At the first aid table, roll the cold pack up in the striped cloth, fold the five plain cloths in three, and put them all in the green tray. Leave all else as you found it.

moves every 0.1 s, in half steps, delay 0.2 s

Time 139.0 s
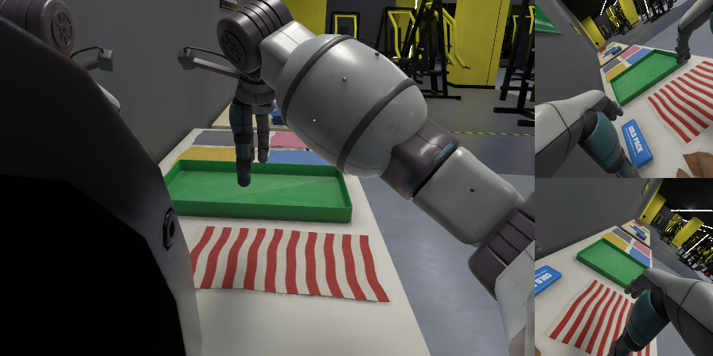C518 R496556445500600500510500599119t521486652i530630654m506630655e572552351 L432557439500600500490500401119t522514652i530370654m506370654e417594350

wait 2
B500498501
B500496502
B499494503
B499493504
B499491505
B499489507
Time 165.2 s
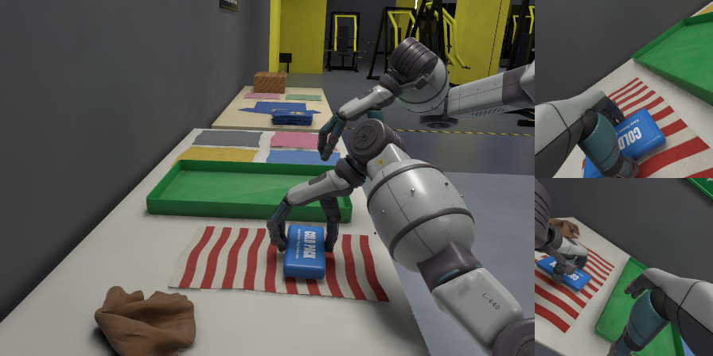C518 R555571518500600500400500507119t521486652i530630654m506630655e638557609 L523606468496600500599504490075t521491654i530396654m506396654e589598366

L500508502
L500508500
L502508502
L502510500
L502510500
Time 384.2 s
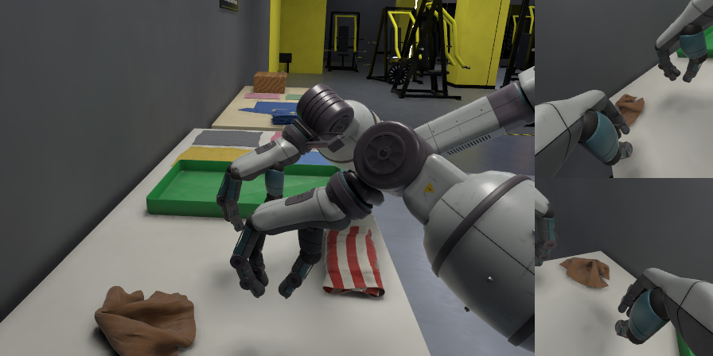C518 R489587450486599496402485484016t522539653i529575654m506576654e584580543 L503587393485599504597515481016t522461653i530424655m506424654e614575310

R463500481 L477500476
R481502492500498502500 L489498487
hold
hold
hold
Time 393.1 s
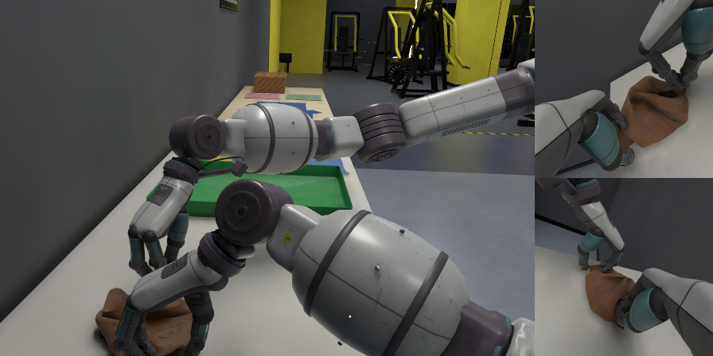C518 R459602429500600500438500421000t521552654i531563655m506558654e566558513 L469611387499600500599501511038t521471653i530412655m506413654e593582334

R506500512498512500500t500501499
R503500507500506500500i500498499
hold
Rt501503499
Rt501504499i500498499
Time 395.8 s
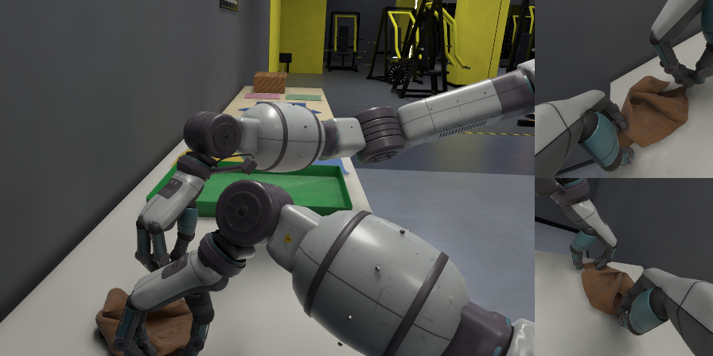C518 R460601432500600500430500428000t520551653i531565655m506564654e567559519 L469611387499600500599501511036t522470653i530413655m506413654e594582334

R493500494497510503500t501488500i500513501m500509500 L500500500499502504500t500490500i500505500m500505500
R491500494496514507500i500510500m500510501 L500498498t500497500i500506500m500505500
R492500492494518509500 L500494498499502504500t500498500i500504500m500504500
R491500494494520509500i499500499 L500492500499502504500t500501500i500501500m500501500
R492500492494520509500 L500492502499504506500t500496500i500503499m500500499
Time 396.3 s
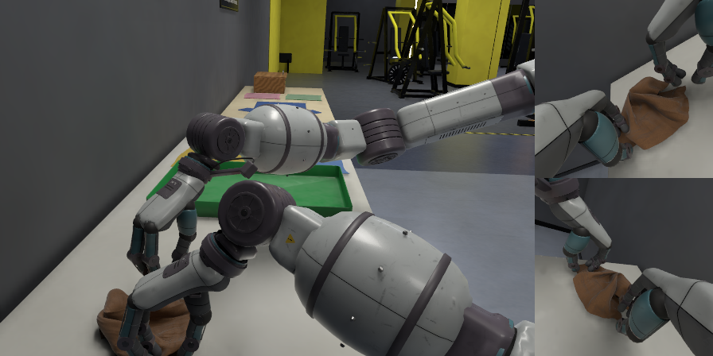C518 R458602431495600497422494438017t521540653i531577655m506576655e568561519 L469610387496600499599504510020t522463653i530423655m506423654e594582333

R490500491494520509500 L500494502499504506500t500501500i500501500m500501500
R492502492494520509500 L500496500501502504500t500498500
R491500494494522509500 L500496500501502504500t500496499i500503499m500501500
R493502496494522509500 L500494500501504506500t500500501i501500500
R495500495493520511500 L500496502500506508500t500499500i500501500
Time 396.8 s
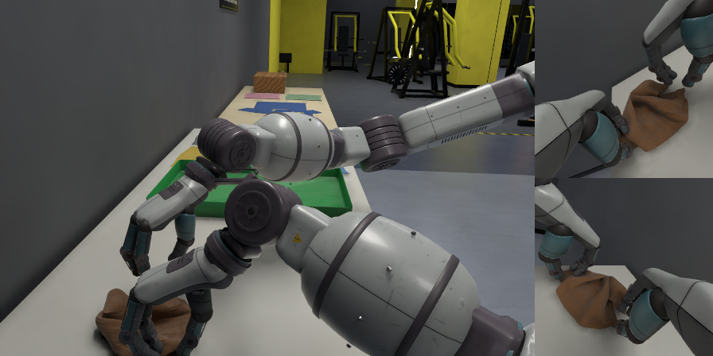C518 R456601429488599493413486452017t521539653i530576654m506577655e570566520 L469609387493600499599508508016t522461653i530425654m506423654e596582331

R495502495495520511500 L496496501500508510500t500494499i500504499m500502500
R495504495497520512500 L492498500499510512500t500499500i500499500m500500501
R495506497497520512500e509518496 L490498500499510514500
R497508495497520512500 L488500499501508515500
R497512497497520512500 L488498499501508515500
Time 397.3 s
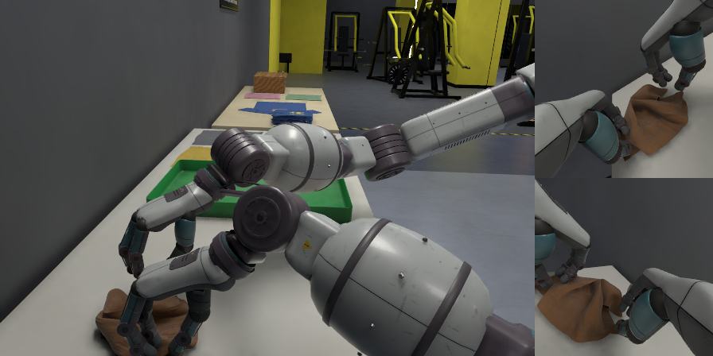C518 R454602428477597492408476469017t521539653i530576654m506577655e573571519 L467607387483599500599517500014t522459653i530425654m506424655e599583329

R497514495497520512500 L490500500499510512500
R497514497498518510500 L492502500500510510500t500501500
R497518495498514508500 L494504501500506508500
R497520497 L496510501
R498522498 L498516502502502502500
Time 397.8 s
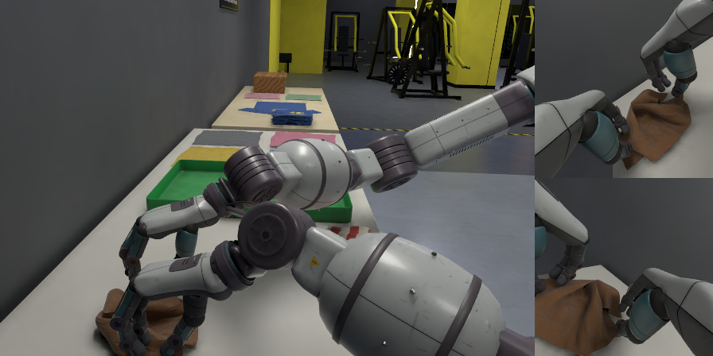C518 R452606427467594494407466486017t521539653i530576654m506577655e576577516 L464608387473596501596527493016t521460653i530424654m506424655e602584327

R500514500 L498514502
R500506500
hold
hold
hold
R498502500
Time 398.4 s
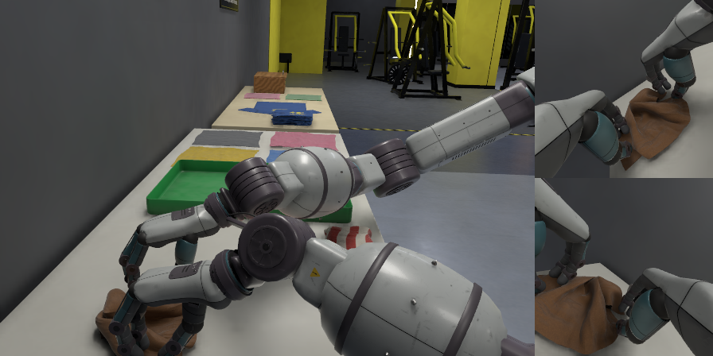C518 R452608427467594495407466486017t521540653i530576654m506577655e576578515 L464609388472596502596528492015t521460653i530424654m506424655e602585328

R498504500 L500504500
hold
Rt500500501 Lt500501501
R498504500
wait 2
Lt500502500
R501506504 Lt500503500
R505506507t500498500 L500504500
R507506514 L502504500
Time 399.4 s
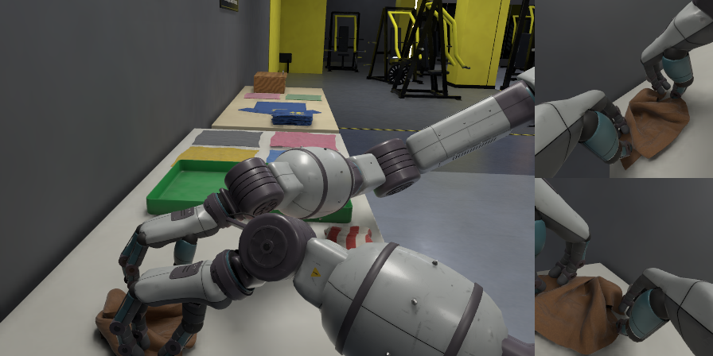C518 R452608427467594495407466486014t522542653i530576654m506577655e576578515 L464610388472596502596528492015t521459653i530424654m506424655e602585328

R510504519t499496501 L504502501t500503501
R514506522t499495501 L504504501
R515508522t499495501 L505504503t500504501
R517510522t499495501
R516510520t499494501 L504506501
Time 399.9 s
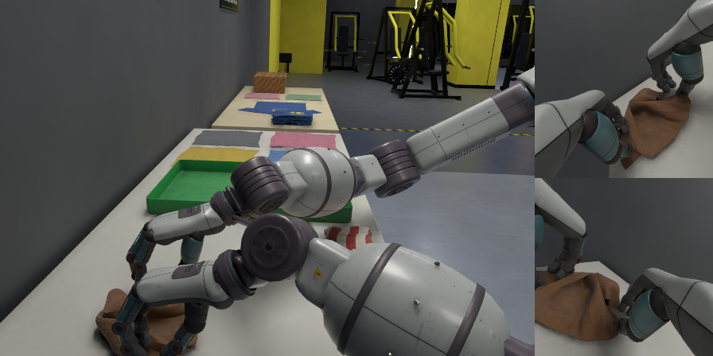C518 R455608431466594495407466486014t522542653i530576654m506577655e578581519 L465610388472596502596528492015t521459653i530424654m506424655e603585327

R516510520t499493501 L504506501
R516512520t498492502 L506506501
R518512519t498491502 L506506501t500505501
R518512519t498490502 L504506501
R518514519 L504506501t500506502
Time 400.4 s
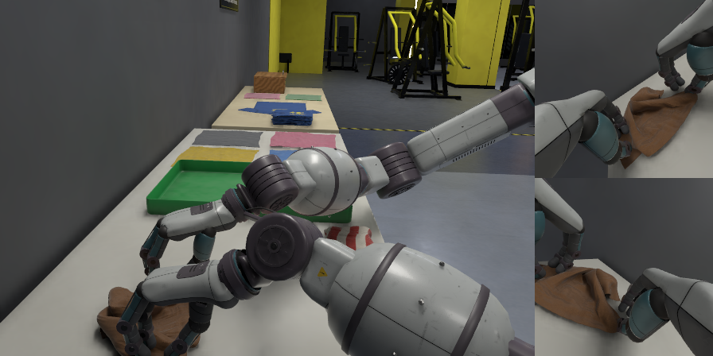C518 R460608435466594494407466486013t522543652i530576654m506577655e581583525 L466610388472596502596528492014t521459653i530424654m506424655e604585327

R519514517t498489502 L504504501
R521514517t498488503 L504506501t501507502
R521514517t498487503 L504506499
R521516515t498487503 L504508499
R524516514t498486502 L504506501t500507501
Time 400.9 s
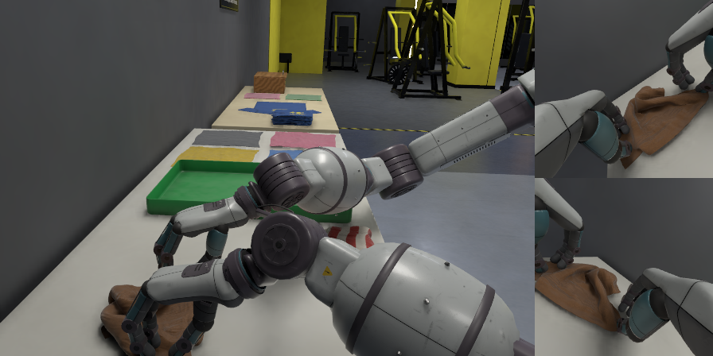C518 R466608440466594494407466486014t522543653i530576654m506577655e584586531 L468609389472596502596528492015t522459653i530424654m506424655e605586326

R524518514 L504506501
R524518514t498485503 L504508501t500507501
R524518514t498485503 L504508499
R524518512t498484503 L504506499t500507501
R522518511 L502506498
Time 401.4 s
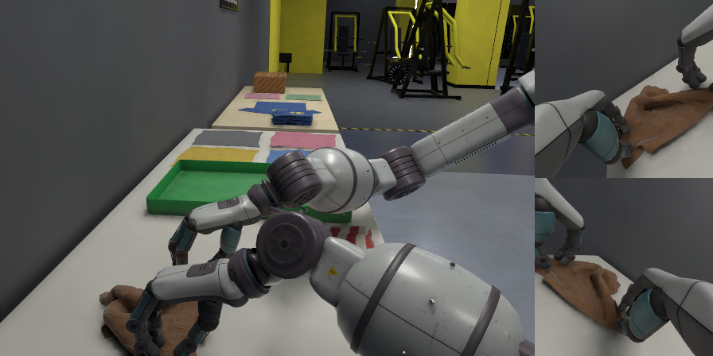C518 R472608442466594494407466486014t521542653i530576654m506577655e588588535 L469609389472596502596528492016t522460653i530424654m506424655e606586326

R519518508t499483503 L502508498
R511518505
R505518503t499482503 Lt499505501
hold
hold
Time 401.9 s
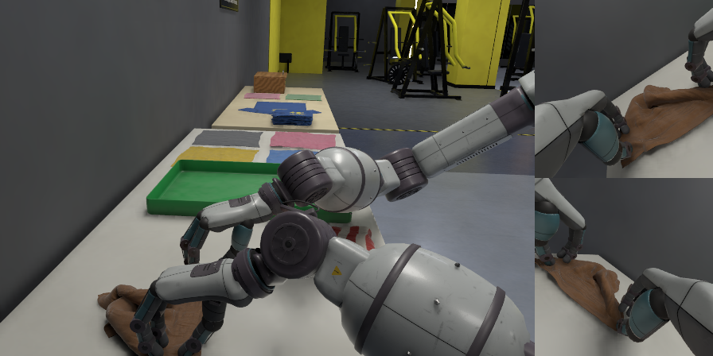C518 R475608443466594494407466486015t521542653i530576654m506577655e590590538 L470609389472596502596528492017t522461653i530424654m506424655e606586325

Rt499482503
hold
R502518502t499481503 L500506502
R506516508t499482502 L503506505
R513514513 L508506510t499505501
R518514519 L515506516
R520516521 L518508519
R522516521t499487502 L518508519
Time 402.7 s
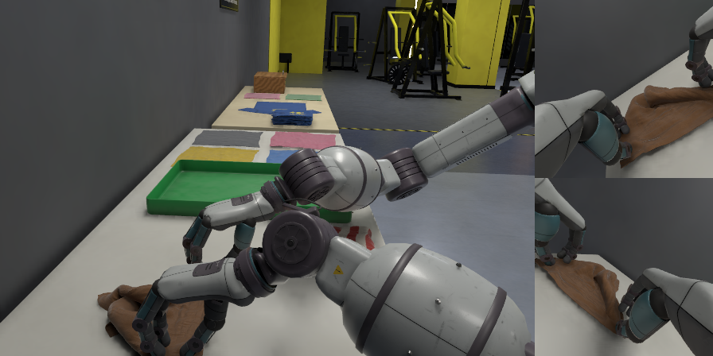C518 R477608445466594495407466486020t521536654i530576654m506577655e591590540 L472609390472596502596528492017t520461653i530424654m506424655e607587325

R521518523t499488502 L518508519t501504501
R521516523t499489502 L520510519
R522518521t498490501 L520510519
R522518519t497491501 L520510521t502505502
R522518521t497492501 L520510519
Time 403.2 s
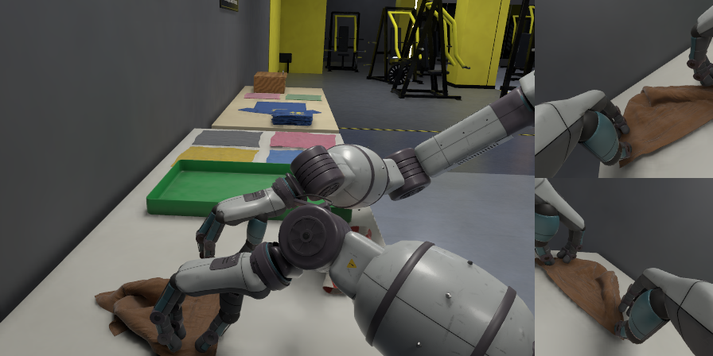C518 R483607450466594494407466486021t522535654i530576654m506577655e595592546 L477609395472596502596528492015t520460653i530424654m506424655e609589325

R522516521 L520510519
R522516521t497491502 L521512517
R522516521 L520512519t502507501
R522516521t498491502 L520512519t502508501
R522516519500500500500t498490501 L521510517t502509502
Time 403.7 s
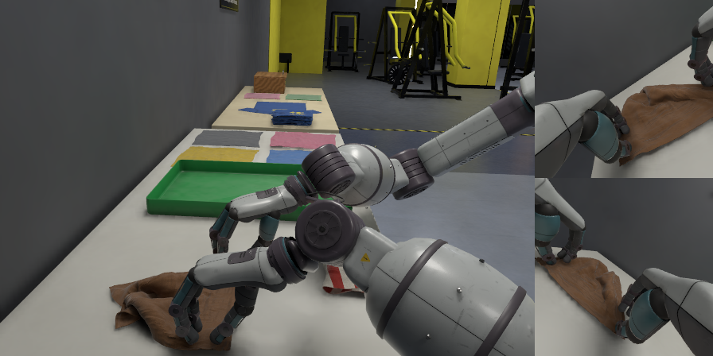C518 R489608455466594495407466486017t521539654i530576654m506577655e600594551 L483610399472596502596528492013t521458653i530424654m506424655e611591325

R520516519 L523510518
R522516519 L523512518t502509502
R522514519 L523512518t502510502
R522514519 L523512516
R523516518 L523512516
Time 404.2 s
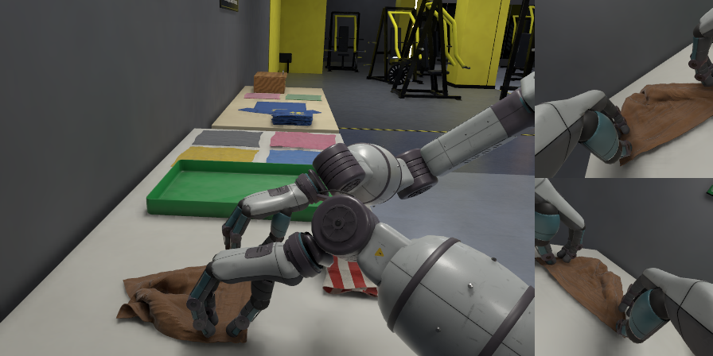C518 R495608459466594494407465486016t521540653i530576654m506577655e605595556 L489609404472596502596528492014t522458653i530424654m506424655e613593326

R523516518 L523512518t501511502
R525516518 L523512518
R525516518 L523512516t500511502
R523516518 L523514516
R523516518t499488503 L523512516
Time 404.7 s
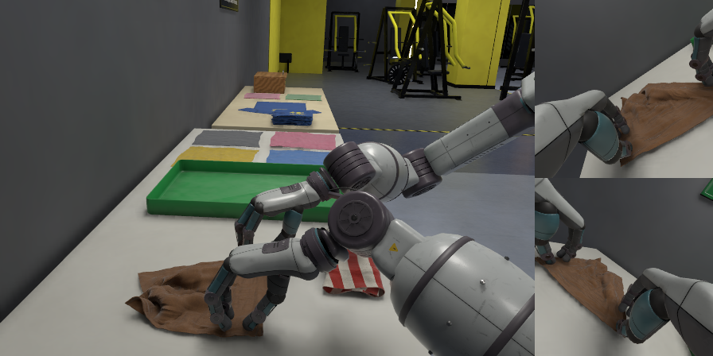C518 R501608463466594494407465486015t521541652i530576654m506577655e609596561 L495609407472596502596528492015t522459653i530424654m506424655e615594326

R523516518 L525512516t500511502
R525516518 L525512516
R525516516 L525514516
R525516518 L523514516t501511502
R525516516t499485503 L525512516t501512502
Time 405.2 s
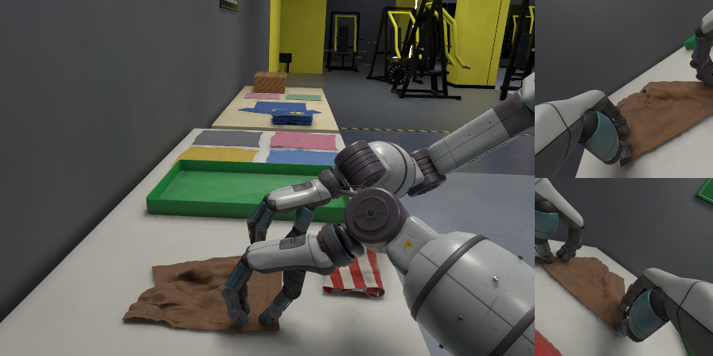C518 R507608467466594494407465486014t522542653i530576654m506577655e614596566 L501609411472596502596528492015t521460653i530424654m506424655e618596326

R525518516t499485502 L525512516
R525518516 L526514514
R525516518t498484502 L526514514
R523516516 L522514513
R518516510t498484503 L518512510
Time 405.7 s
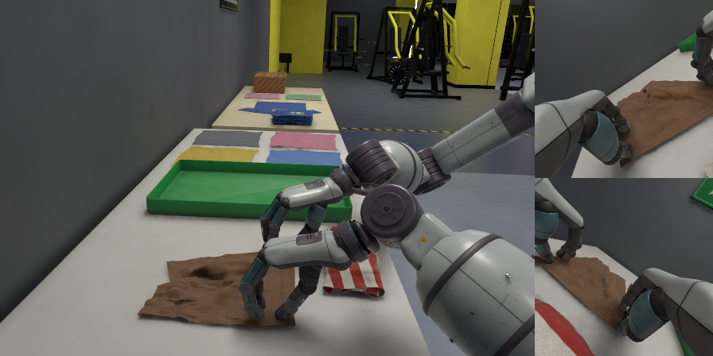C518 R514608471466594494407465486015t522542652i530576654m506577655e620597571 L508609414472596502596528492015t521460653i530424654m506424655e620598326

R512518509 L513512507t501512502
Rt498484503
hold
Rt497483503
hold
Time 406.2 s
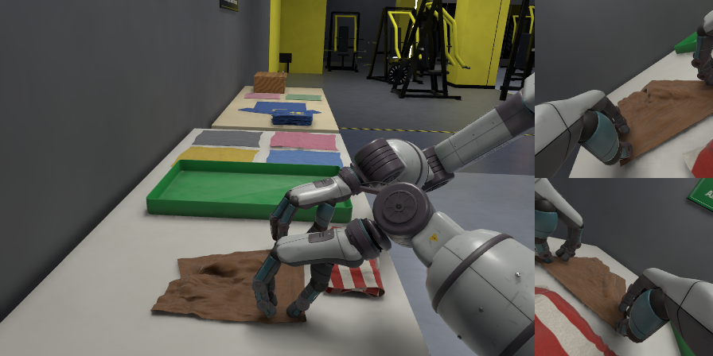C518 R517608472466594494407465486015t522542653i530576654m506577655e622597573 L511609415472596502596528492016t521461653i530424654m506424655e621599326

R498512502 L498506502
R498500502 L498496502
R494488499502500498500 L496484501
R488478497 L492476500498500500500t500506501
R477474495t499494500 L481472502498502500500t500496500
R463476492500500498500t501508499 L466478505500506500500t499491499
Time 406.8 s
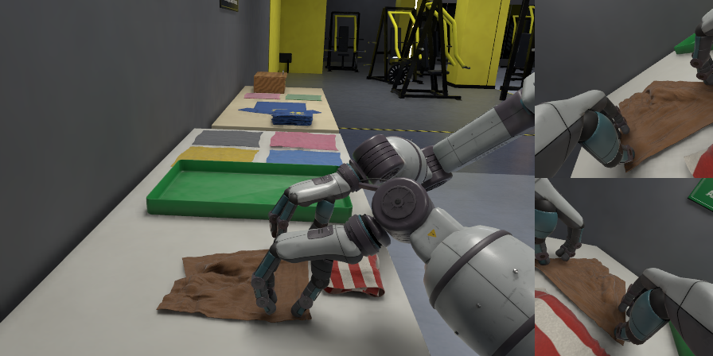C518 R515605472467594495407467486030t519526656i530576654m506577655e619596572 L509606416473596502596527492027t522471655i530424654m506424655e619598327

R445484488t502513498e456482478 L448486504500510500500t499491498
R429490486500500498500t502512498 L429490504500510500500t499494499
R419492486500498498500 L417494506500510500500t500497499
R414494482500498498500 L410496508502510500500e447482525
R414496482500498498500 L412496509502510500500e449480525
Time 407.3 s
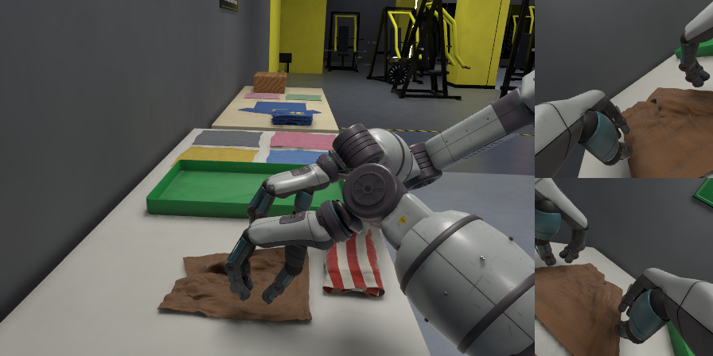C518 R501601469469595495406468485018t521538653i530576654m506577655e608592565 L495602417473596503595527485017t521461653i530424654m506424655e609594331

R418498481t500501500 L416498507500510502500e453480526
R420498482500498498500 L422500509500510502500
R418502481 L423502507502510500500
R416504481500498498500 L423504507502510500500
R415510478e455476455 L422508509502510502500
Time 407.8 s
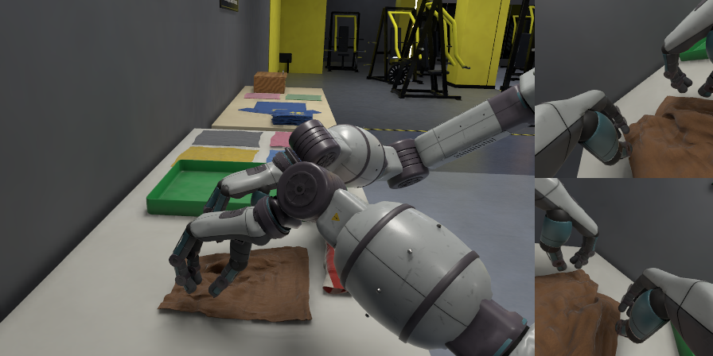C518 R479600465471596496406471484017t521539653i530576654m506577655e595587554 L474602420474596506594527477016t521460653i530424654m506424655e597589338

R418512481500498500500 L426510508500510502500
R430516484500496500500 L437512508500510502500
R446518486 L450514505502510502500
R464524488500498500500 L468522505502508502500
R479528493 L481528502
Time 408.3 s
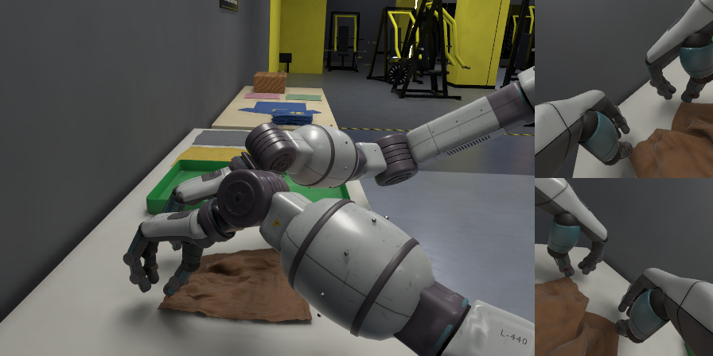C518 R460604460473596495406473481017t521539653i530576654m506577655e585581542 L457604422474596508591527468016t521460653i530424654m506424655e587585346

R490530498 L492530500500502500500
R496526499 L496526501
R500516500 L498514502
hold
hold
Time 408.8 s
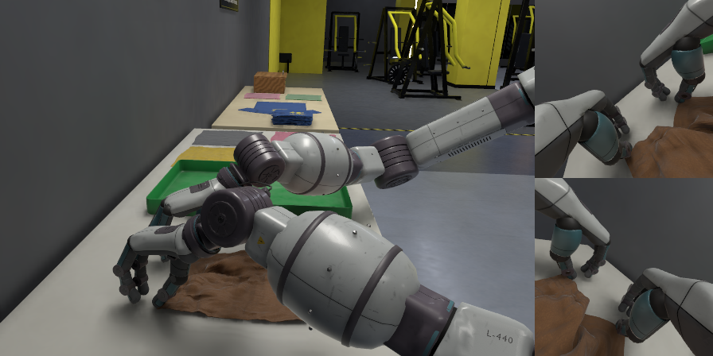C518 R457608459473596495406473481015t521541653i530576654m506577655e584582539 L454609422474596509590527466016t521460653i530424654m506424655e586586348

Rt500497501 L498506500
hold
R498508502
R498506502t501496501 Lt500501501
L498504500
R500506500t501496501 Lt500502501
hold
Rt500495501
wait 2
R500506502 Lt500503500
R498506508
R497506514t500494502 L498504500
R497506522
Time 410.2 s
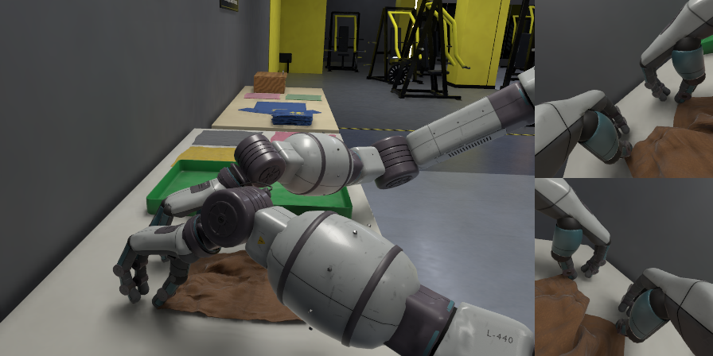C518 R457608459473596495406473481015t522541653i530576654m506577655e584582540 L454609422474596509590527466015t521460653i530424654m506424655e586586348

R496506526 L498504500
R496508528 L496504499
R496508528t497496500
R496506528 L496504499t499502501
R498506528 L496504499
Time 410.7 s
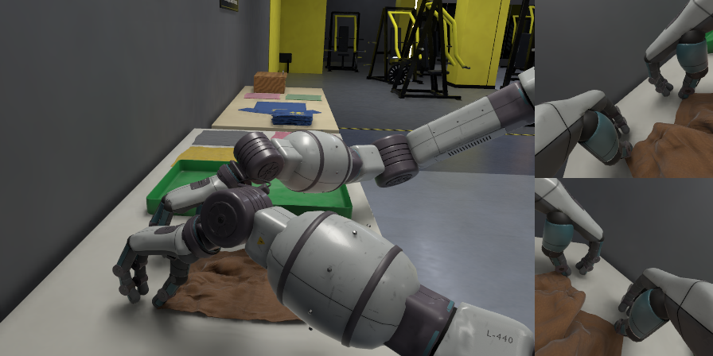C518 R457608465473596495406473481017t523539654i530576654m506577655e585582543 L454609422474596509590527466017t522461653i530424654m506424655e586585348

R498506526t497497500 L496504499
R498506526 L497504497
R498506526 L495504497t499501500
R498506526t498498500
R498506526 L496504499t499500500
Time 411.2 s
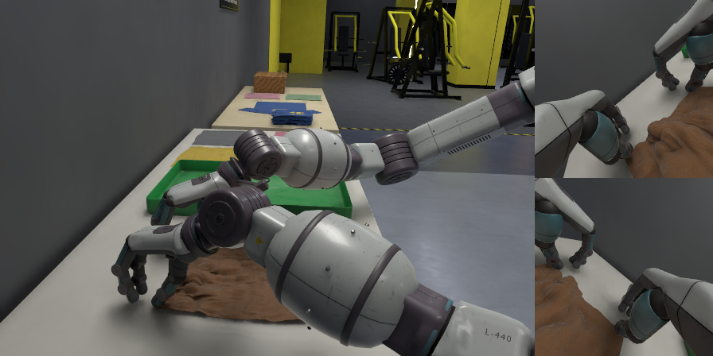C518 R456608471473596495406473481018t521538653i530576654m506577655e587581547 L453609422474596509590527466017t522461654i530424654m506424655e586585348

R498506528
R500504529t499498501 L496504499t498500500
R500504525
R499506520
R499506514t499499500 L498502500t499500500
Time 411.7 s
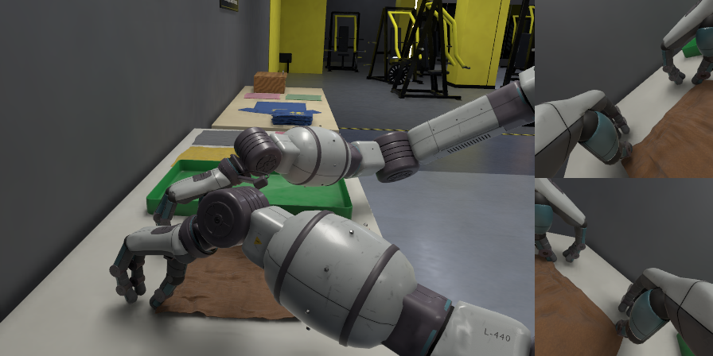C518 R456608477473596495406473481017t521539653i530576654m506577655e589581551 L452609421474596509590527466016t521461653i530424654m506424655e586585349

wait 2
L498502500
hold
R500500500t499494501i500504501m500503500 L500498500t500503500i500497500m500497500
R500492500t499489501i500507501m500507500 L500488500t500508500i500493500m500494500
R502480498498500500500t499485500i500510500m500510500 L500478498t501511500i500491500m500491500
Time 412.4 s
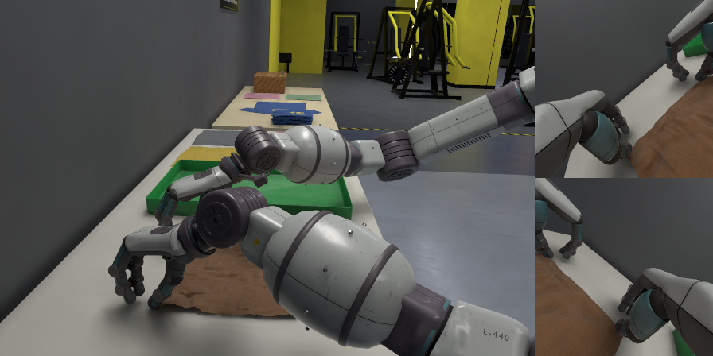C518 R456608480473596495406473481018t521539653i530577654m506577655e589581552 L452609421474596509590527466017t521461653i530423654m506423655e586585348

R506472499498500498500t500486500i500511500m500511500 L504472499500498500500t501511500i500489500m500489500
R513474497499504494500i500511500m500511500 L512476501499496496500t501510500i500489500m500489500
R522482495502508490500t501492500i500511500m500511500 L521482505498490489500t500510500i500489500m500489500
R532490493504512484500t501494500i500509500m500509500 L531490507497486485500t500510500i500490500m500490500
R541494491502512482500 L542494512496486483500
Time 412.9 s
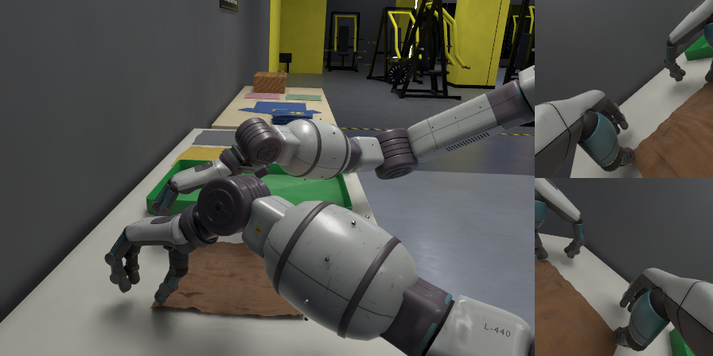C518 R458603479476597495405475483049t520522654i530592655m506592655e588579552 L454604421476597508591525468045t522475653i530409654m506409655e585583348

R547496490502512482500 L548496513494486482500
R552498489502514482500e496496499 L553496512494486482500
R554502490502514482500 L555502512496486481500
R556508488502514482500 L557508511496486481500
R550516489502512482500 L553516510498488483500
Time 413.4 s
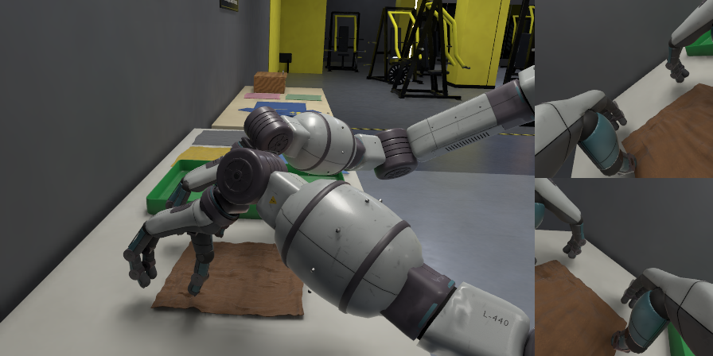C518 R472602477491600499401491495061t521517654i530599655m506599655e588579551 L468603424491600502598509481062t521483653i530401654m506401655e584584349

R535520492501510486500 L537520507497490487500
R518522494500506490500 L520524503498492491500
R507524497 L508524502e502500500
R502520500 L502520500
hold
